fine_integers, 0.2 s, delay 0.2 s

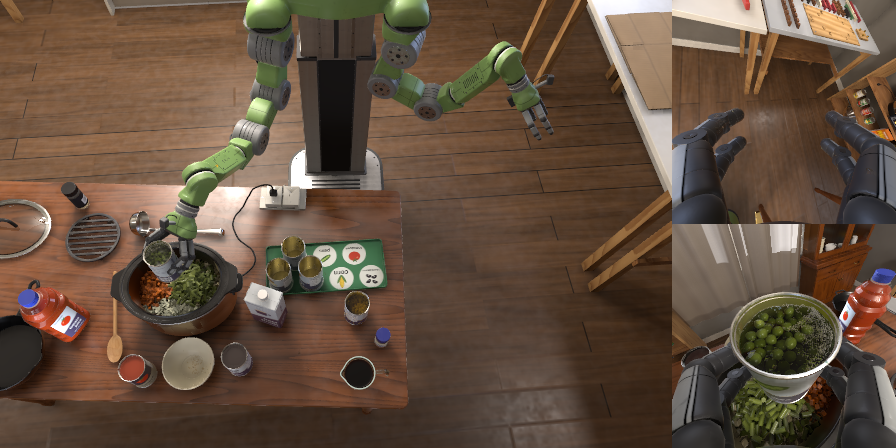R 713 -484 281, 75 -43 -50, -50 -87 0, 59, tips 18 -36 146, 18 39 146, -18 42 146, -18 -39 146. L 279 622 306, 38 61 -70, 92 -17 35, 91, tips 18 54 146, 18 -53 147, -18 -54 147, -18 54 146. Base. Camera 1233 -35 1551, -45 1 -90, 2 100 1
71325,-48415,28139,24332,-6514,14084,5880,1848,-3590,14595,1842,3889,14639,-1842,4238,14636,-1842,-3903,14608,27916,62226,30580,-19732,-18869,-11111,9059,1810,5371,14638,1842,-5287,14663,-1842,-5376,14650,-1842,5351,14629,0,0,0

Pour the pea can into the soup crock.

71591,-47938,28253,24335,-6478,14081,4415,1844,-1892,14237,1842,1289,14049,-1842,1518,14135,-1842,-1353,14035,28185,62621,30249,-19762,-18890,-11053,9047,1810,5364,14639,1842,-5283,14664,-1842,-5383,14649,-1842,5349,14629,7,14,4
